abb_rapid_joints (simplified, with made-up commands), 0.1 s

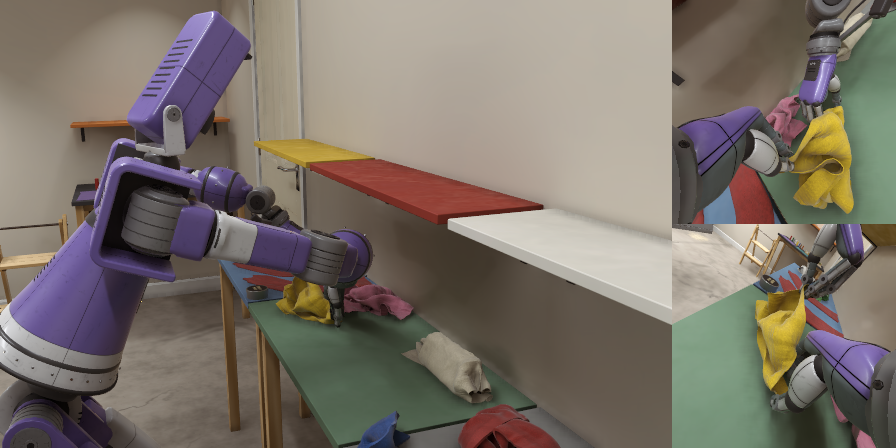R joints 99 -4 -93 57 95 -46 -35, 503 199 15, 0 0 -100, 4 100 0, 34, tips 15 21 125, 21 70 126, 4 71 125, -13 71 121. L joints 97 88 -84 114 81 -37 3, 466 346 103, 3 -1 -100, -91 42 -3, 0, tips 15 -37 126, 22 -50 125, 4 -47 126, -12 -47 122. Torso joints 400. Base. Camera 17 -1287 605, 31 93 -22, 95 -32 -2
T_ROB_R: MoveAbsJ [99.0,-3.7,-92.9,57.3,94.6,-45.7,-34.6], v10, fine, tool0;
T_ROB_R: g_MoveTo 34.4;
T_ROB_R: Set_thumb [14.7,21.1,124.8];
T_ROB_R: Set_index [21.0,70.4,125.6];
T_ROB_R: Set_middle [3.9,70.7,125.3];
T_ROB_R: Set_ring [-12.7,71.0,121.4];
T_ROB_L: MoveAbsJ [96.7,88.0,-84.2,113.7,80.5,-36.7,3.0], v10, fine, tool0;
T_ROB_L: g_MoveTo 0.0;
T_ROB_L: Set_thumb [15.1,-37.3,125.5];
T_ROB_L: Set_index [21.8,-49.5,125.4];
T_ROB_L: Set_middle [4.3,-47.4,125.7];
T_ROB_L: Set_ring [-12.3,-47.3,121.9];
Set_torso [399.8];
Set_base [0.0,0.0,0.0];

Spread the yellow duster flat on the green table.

T_ROB_R: MoveAbsJ [98.9,-3.7,-92.9,57.2,94.7,-45.6,-34.8], v10, fine, tool0;
T_ROB_R: g_MoveTo 23.4;
T_ROB_R: Set_thumb [14.7,26.1,124.8];
T_ROB_R: Set_index [21.0,64.4,125.6];
T_ROB_R: Set_middle [3.9,65.7,125.3];
T_ROB_R: Set_ring [-12.7,66.0,121.3];
T_ROB_L: MoveAbsJ [96.7,88.0,-84.2,113.6,80.6,-36.7,2.9], v10, fine, tool0;
T_ROB_L: g_MoveTo 0.3;
T_ROB_L: Set_thumb [16.1,-51.6,120.9];
T_ROB_L: Set_index [20.6,-42.2,122.8];
T_ROB_L: Set_middle [4.4,-43.9,123.8];
T_ROB_L: Set_ring [-12.3,-47.8,121.8];
Set_base [-0.1,0.1,0.0];
